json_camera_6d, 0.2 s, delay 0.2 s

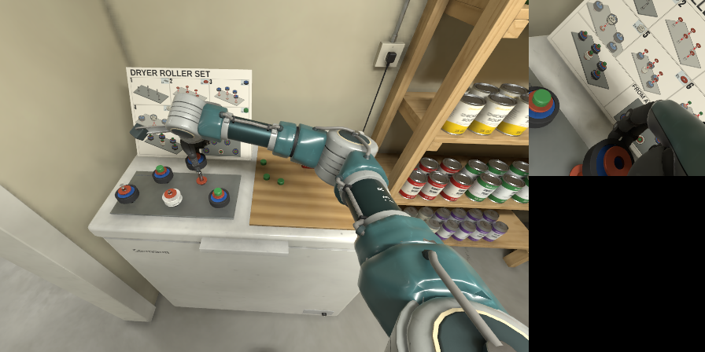R -200 -50 654, 0 69 72, -31 -68 66, 52, tips 15 9 124, 24 76 126, 6 77 125, -10 42 56, -22 42 51. Base. Head -26 46. Camera 552, 0 -69 -72
{"arm": {"position": [-0.200, -0.050, 0.654], "rotation": [-0.949, 0.224, -0.220, -0.314, -0.685, 0.658], "gripper": 0.052, "thumb": [0.015, 0.009, 0.124], "index": [0.024, 0.076, 0.126], "middle": [0.006, 0.077, 0.125], "ring": [-0.010, 0.042, 0.056], "little": [-0.022, 0.042, 0.051]}, "base": [0.000, 0.000, 0.000], "head": [-0.461, 0.801]}

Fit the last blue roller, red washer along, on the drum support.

{"arm": {"position": [-0.201, -0.034, 0.673], "rotation": [-0.949, 0.224, -0.221, -0.315, -0.685, 0.657], "gripper": 0.037, "thumb": [0.016, 0.028, 0.122], "index": [0.023, 0.066, 0.123], "middle": [0.006, 0.068, 0.123], "ring": [-0.010, 0.041, 0.057], "little": [-0.021, 0.042, 0.051]}, "base": [0.000, 0.000, 0.000], "head": [-0.461, 0.801]}
